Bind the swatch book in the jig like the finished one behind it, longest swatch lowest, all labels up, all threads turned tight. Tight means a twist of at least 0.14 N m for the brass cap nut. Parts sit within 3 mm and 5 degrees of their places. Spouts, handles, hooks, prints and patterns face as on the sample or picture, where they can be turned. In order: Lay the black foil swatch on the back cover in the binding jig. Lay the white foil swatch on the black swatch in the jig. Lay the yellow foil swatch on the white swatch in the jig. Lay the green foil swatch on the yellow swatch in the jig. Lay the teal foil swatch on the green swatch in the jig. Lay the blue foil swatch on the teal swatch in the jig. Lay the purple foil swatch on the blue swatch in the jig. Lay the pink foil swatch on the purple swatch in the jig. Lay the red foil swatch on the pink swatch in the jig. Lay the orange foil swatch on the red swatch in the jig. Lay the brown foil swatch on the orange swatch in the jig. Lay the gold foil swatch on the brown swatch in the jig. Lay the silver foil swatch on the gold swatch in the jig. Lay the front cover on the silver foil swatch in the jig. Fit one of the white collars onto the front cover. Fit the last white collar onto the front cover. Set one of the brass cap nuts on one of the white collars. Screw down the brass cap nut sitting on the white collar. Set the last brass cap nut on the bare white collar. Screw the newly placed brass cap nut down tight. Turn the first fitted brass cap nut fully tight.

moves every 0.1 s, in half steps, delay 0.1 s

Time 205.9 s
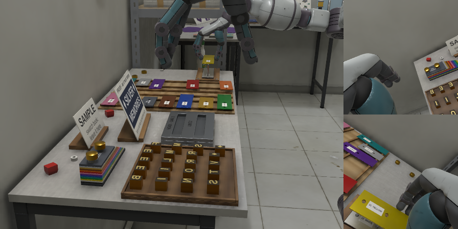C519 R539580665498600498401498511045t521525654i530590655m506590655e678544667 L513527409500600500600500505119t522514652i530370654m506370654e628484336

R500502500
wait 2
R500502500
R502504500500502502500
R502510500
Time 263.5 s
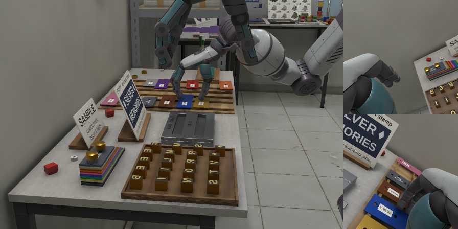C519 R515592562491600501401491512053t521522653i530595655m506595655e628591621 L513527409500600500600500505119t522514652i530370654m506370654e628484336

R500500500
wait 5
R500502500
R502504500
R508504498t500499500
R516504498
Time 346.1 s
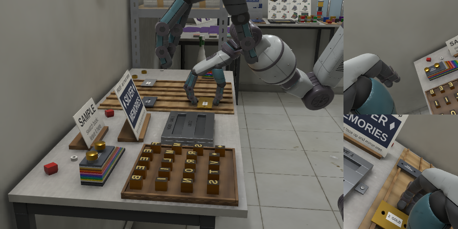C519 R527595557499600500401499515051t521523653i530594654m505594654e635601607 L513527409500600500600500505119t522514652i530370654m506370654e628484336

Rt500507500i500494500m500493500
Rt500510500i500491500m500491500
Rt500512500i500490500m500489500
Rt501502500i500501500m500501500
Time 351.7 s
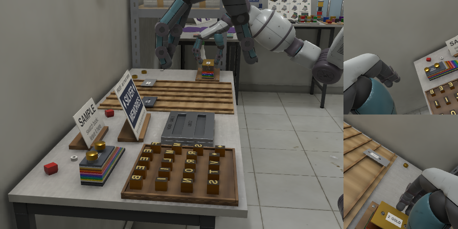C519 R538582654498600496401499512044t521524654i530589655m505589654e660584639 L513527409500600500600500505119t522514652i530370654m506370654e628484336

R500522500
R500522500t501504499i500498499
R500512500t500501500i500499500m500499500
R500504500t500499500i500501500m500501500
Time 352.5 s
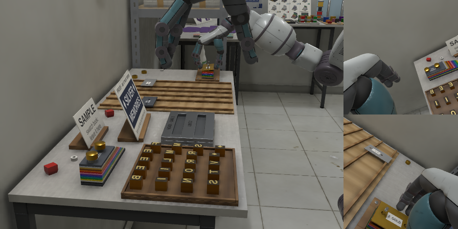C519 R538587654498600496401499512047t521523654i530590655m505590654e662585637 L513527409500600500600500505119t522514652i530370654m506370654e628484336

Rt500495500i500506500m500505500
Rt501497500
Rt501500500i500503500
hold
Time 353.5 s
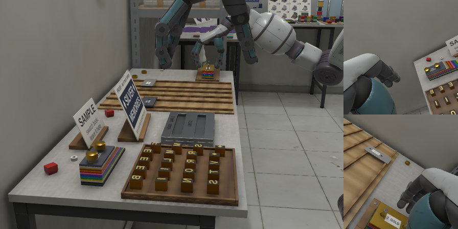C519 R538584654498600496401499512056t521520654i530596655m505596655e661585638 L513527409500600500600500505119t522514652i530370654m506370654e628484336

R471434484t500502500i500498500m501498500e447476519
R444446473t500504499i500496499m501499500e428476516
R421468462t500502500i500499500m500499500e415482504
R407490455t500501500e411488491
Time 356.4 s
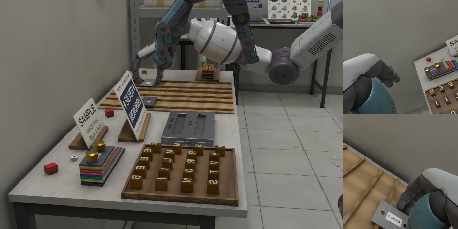C519 R476596624499600500401499513051t521522653i530594655m505595654e608580621 L513527409500600500600500505119t522514652i530370654m506370654e628484336

Rt500507500i500493500m500493500
Rt500511500i500490500m500490500
Rt500512500i500489500m500490500
Rt500503499i500499499m500500499
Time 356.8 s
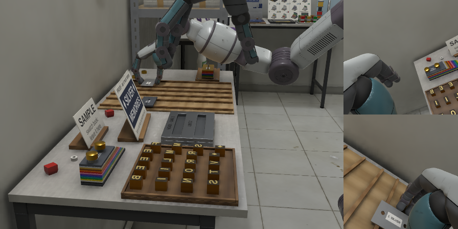C519 R476596624500600500401500513045t521524654i530588655m505589655e608580621 L513527409500600500600500505119t522514652i530370654m506370654e628484336

Rt500504499
R500508500i500500499
R500506500
R500504500
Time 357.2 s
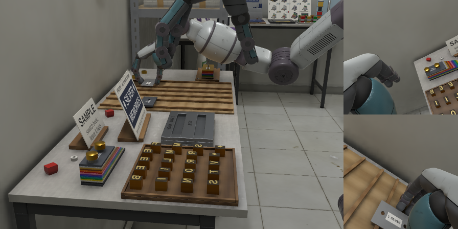C519 R476596624500600500401500513045t521523654i530589654m505589654e608580621 L513527409500600500600500505119t522514652i530370654m506370654e628484336

hold
R500496500
R500484500
R500462502
R502440501
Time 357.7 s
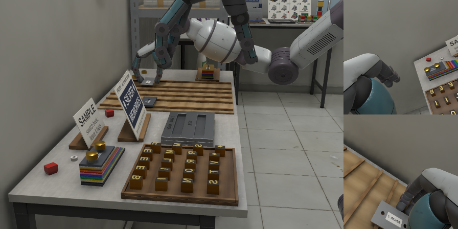C519 R476594624499600500401499513045t521524654i530589655m505589654e608579621 L513527409500600500600500505119t522514652i530370654m506370654e628484336

R512424505
R524414515
R544420526
R560432535
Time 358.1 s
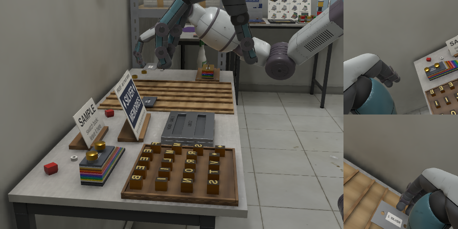C519 R479578626499600501401499513045t521524654i530589655m505590654e606575625 L513527409500600500600500505119t522514652i530370654m506370654e628484336

R574452544
R582470548
R586484549
R588494550e572512532
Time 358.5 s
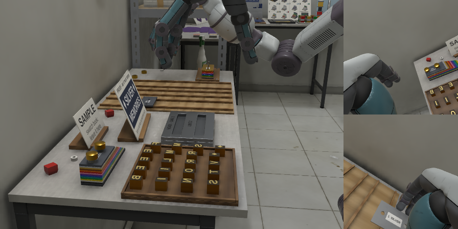C519 R495568635498600501401498513045t521524654i530589655m505590654e615574633 L513527409500600500600500505119t522514652i530370654m506370654e628484336

R589502552500498498500
R589506552
R587504553
R588504550
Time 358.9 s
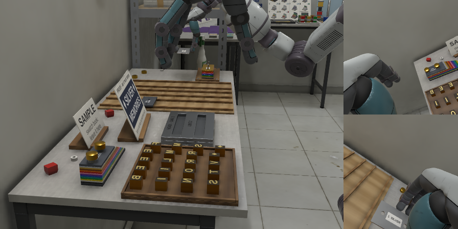C519 R514568646498600500401498512045t521524654i530589655m505590654e631576640 L513527409500600500600500505119t522514652i530370654m506370654e628484336

R584504549
R577504545
R562504536e553504506
R546502528
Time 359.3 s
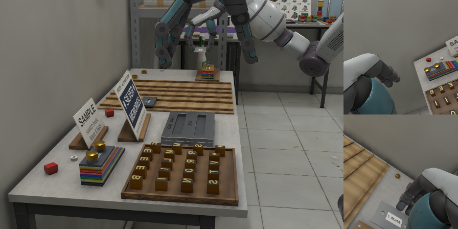C519 R531568656498600500401498512045t521524654i530589655m505590654e648577644 L513527409500600500600500505119t522514652i530370654m506370654e628484336

R527502516
R510502508
hold
hold
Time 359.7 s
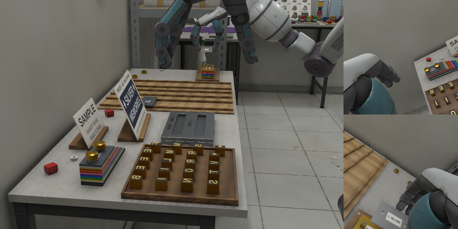C519 R536568659499600500401499512045t521524654i530589655m505590654e653578644 L513527409500600500600500505119t522514652i530370654m506370654e628484336

hold
R505516488
R509530479498500499500
R509540479
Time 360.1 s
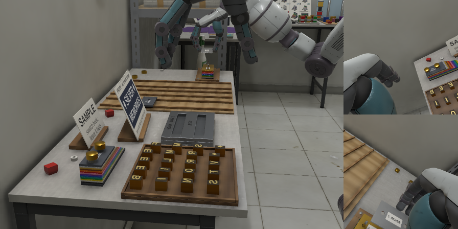C519 R536570657499600500401499512045t521524654i530589655m505590654e654578644 L513527409500600500600500505119t522514652i530370654m506370654e628484336

R506538484
R503534489
R501526496
R500518500
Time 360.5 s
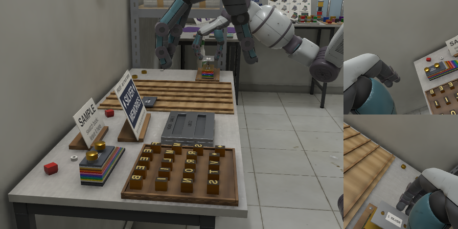C519 R538578654500600499401500512045t521524654i530589655m505590654e658582640 L513527409500600500600500505119t522514652i530370654m506370654e628484336

R500512500
hold
hold
hold
R500500498500502500500
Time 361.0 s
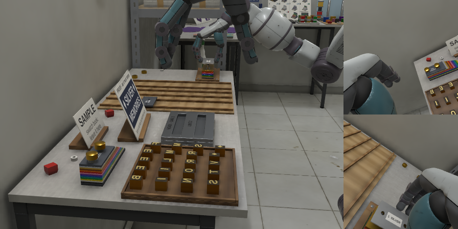C519 R538580654500600499401500512045t521524654i530589655m505590654e659583639 L513527409500600500600500505119t522514652i530370654m506370654e628484336

hold
R500504498
R500508500
R500512500
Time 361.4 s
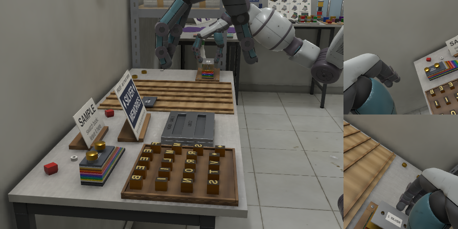C519 R538580654500600499401500513045t521524654i530589655m505590654e659583639 L513527409500600500600500505119t522514652i530370654m506370654e628484336

R500514500
R500522500
R500528500t501503499m500499500
R500520500t500501500i500499500m500499500
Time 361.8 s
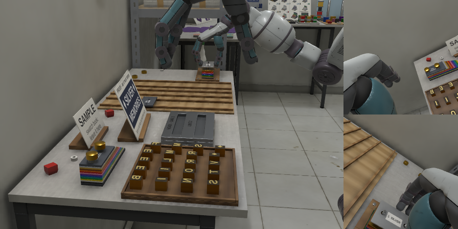C519 R538584654500600499401500513045t521524654i530589655m505590654e660584638 L513527409500600500600500505119t522514652i530370654m506370654e628484336

R500508500t500499500i500501500m500501500
hold
Rt500499500i500501500m500502500
Rt500499500i500501500
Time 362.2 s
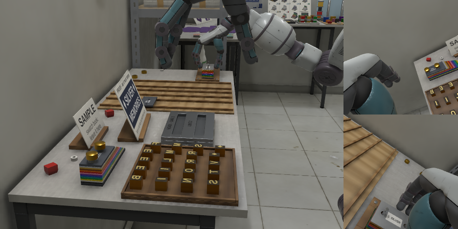C519 R538586654500600499401500513047t521523654i530590655m505590654e661585637 L513527409500600500600500505119t522514652i530370654m506370654e628484336

Rt500497500i500504500m500503500
Rt500497500i500506500m500504500
Ri500504500
Ri500502500
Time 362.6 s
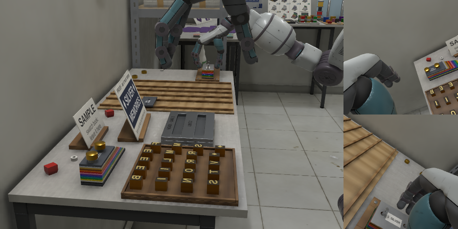C519 R538586654500600499401500513054t521520654i530595655m505594654e661585637 L513527409500600500600500505119t522514652i530370654m506370654e628484336

hold
hold
R500482500e490498502
R500460498e482492511
R490440484e467484516
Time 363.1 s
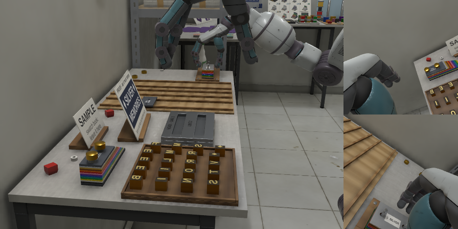C519 R538584654500600499401500513055t521520654i530596655m505595654e660585637 L513527409500600500600500505119t522514652i530370654m506370654e628484336

R476434463t500502500i500498500m500499500
R460448436t501505500
R449472416t500502500
R442490405
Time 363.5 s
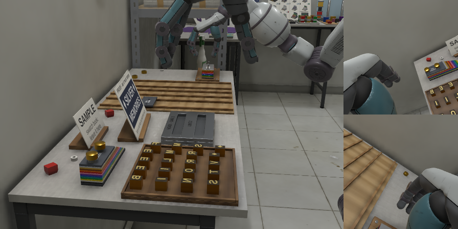C519 R532572644500600499401500513051t521522654i530594655m505594654e651582640 L513527409500600500600500505119t522514652i530370654m506370654e628484336

R440498406e430512468
R440502406500498500500
R440504406
R442504405
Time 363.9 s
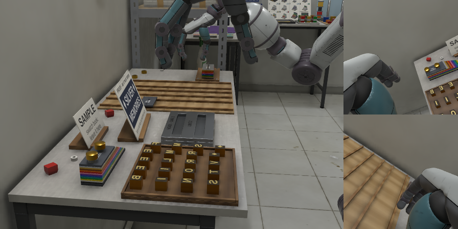C519 R519572624500600500401500513051t521522654i530594655m505594654e637583634 L513527409500600500600500505119t522514652i530370654m506370654e628485336

R442504405
R440502406
R440504406
R442506405500498502500
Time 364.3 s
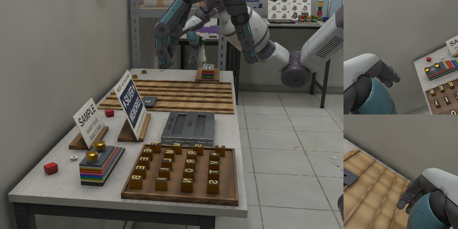C519 R506573604500600500401500513051t521522654i530594655m505594654e622585625 L513527409500600500600500505119t522514652i530370654m506370654e628485336

R442510405
R442516407
R443526409
R446538412
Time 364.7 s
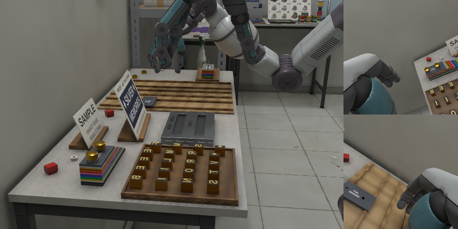C519 R494576584500600500401500512051t521522654i530594655m505594654e609585614 L513527409500600500600500505119t522514652i530370654m506370654e628484336

R446546414
R452548423500498502500
R457546432
R469538450
